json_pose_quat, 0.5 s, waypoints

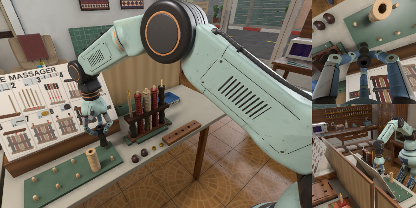R 569 218 936, -2 1 -100, 78 62 -1, 27, tips 0 -21 146, 18 11 146, -20 11 146. Base. Camera 31 322 1360, 69 -50 -53, -59 -80 -2
{"arm": {"position": [0.569, 0.218, 0.936], "rotation": [0.012, -0.436, -0.900, 0.001], "gripper": 0.027, "thumb": [0.000, -0.021, 0.146], "index": [0.018, 0.011, 0.146], "middle": [-0.020, 0.011, 0.146]}, "base": [0.000, 0.000, 0.000]}

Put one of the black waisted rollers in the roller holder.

{"arm": {"position": [0.568, 0.217, 0.923], "rotation": [0.015, -0.436, -0.900, 0.004], "gripper": 0.013, "thumb": [0.000, -0.010, 0.141], "index": [0.005, 0.002, 0.139], "middle": [-0.005, 0.003, 0.139]}}
